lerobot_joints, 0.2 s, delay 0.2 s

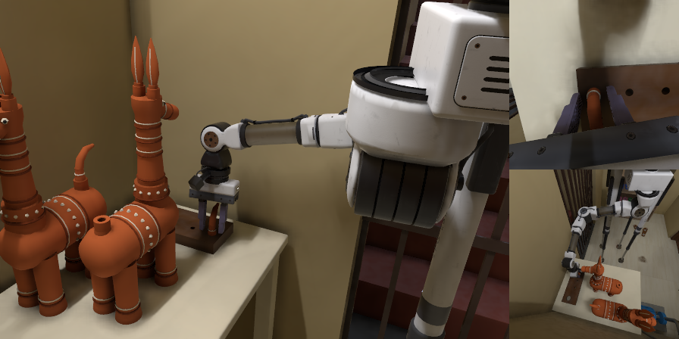R joints 95 80 -103 84 90 -78 80, 584 -409 52, 1 16 -99, 100 -2 1, 38. Torso joints 591. Base. Camera 313 465 630, 18 -89 -42, -98 -22 5
{"j1.pos": 95.1, "j2.pos": 80.1, "j3.pos": -102.7, "j4.pos": 84.0, "j5.pos": 90.5, "j6.pos": -77.5, "j7.pos": 79.9, "grip.pos": 35, "t1.pos": 590.6, "forward.pos": 0.0, "left.pos": 0.0, "turn_left.pos": 0.0}

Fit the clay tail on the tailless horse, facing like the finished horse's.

{"j1.pos": 95.1, "j2.pos": 80.1, "j3.pos": -102.7, "j4.pos": 83.9, "j5.pos": 90.5, "j6.pos": -77.5, "j7.pos": 79.9, "grip.pos": 8, "t1.pos": 590.6, "forward.pos": -0.1, "left.pos": 0.0, "turn_left.pos": 0.0}
